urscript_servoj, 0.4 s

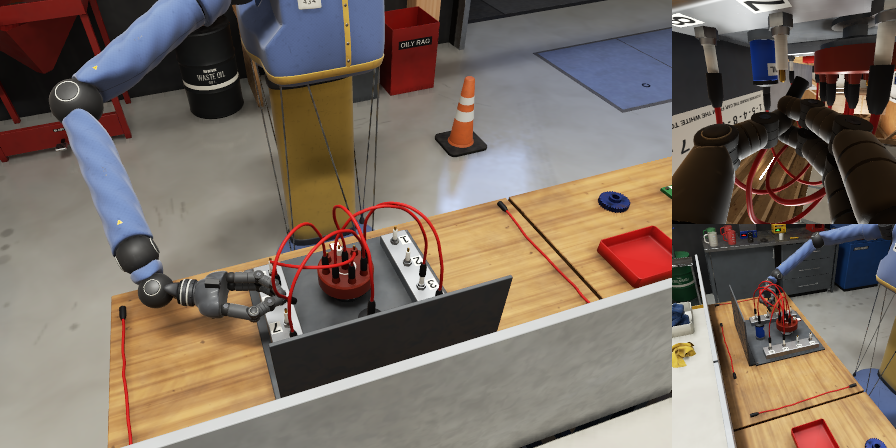R joints 56 60 -85 75 0 55 -23, 863 -354 142, 31 94 -13, -94 32 10, 0, tips 0 -3 175, 15 3 177, -15 3 177. Torso joints 839. Base. Camera 1593 -407 1003, -72 20 -67, 30 95 -4
servoj([0.9803, 1.0427, -1.4888, 1.3158, -0.0006, 0.9627, -0.4087])
rq_move(255)
set_thumb([0.000, -0.003, 0.175])
set_index([0.015, 0.003, 0.177])
set_middle([-0.015, 0.003, 0.177])
set_torso([0.839])
set_base([0.000, 0.000, 0.0000])

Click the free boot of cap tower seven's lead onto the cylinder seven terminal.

set_thumb([0.000, 0.030, 0.152])
set_index([0.015, -0.025, 0.161])
set_middle([-0.015, -0.024, 0.161])
set_base([0.000, 0.000, 0.0001])
